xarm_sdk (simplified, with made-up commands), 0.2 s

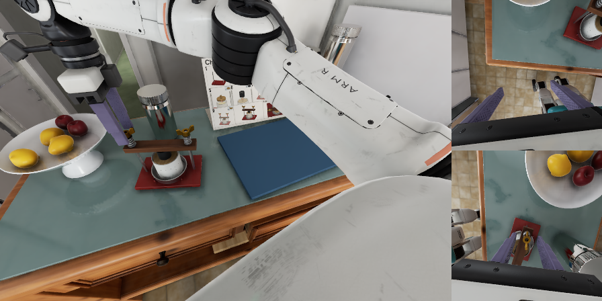R 556 16 184, 0 1 -100, 95 -31 0, 56. L 347 272 229, 0 0 -100, 0 -100 0, 128. Base. Head -31 46. Camera 139 -41 454, 59 -36 -72, -52 -86 0
right.set_servo_cartesian([555.8, 16.5, 184.1, -179.9, -0.3, 72.1])
right.set_gripper_position(371)
left.set_servo_cartesian([346.7, 272.0, 228.9, 180.0, 0.0, 0.1])
left.set_gripper_position(850)
base.move(0.0, 0.0, 0.0)
head.move(-31.0, 46.1)

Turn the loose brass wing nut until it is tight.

right.set_servo_cartesian([555.8, 16.3, 183.8, -180.2, -0.2, 92.5])
right.set_gripper_position(105)
left.set_servo_cartesian([346.7, 271.9, 229.0, 180.0, 0.0, 0.1])
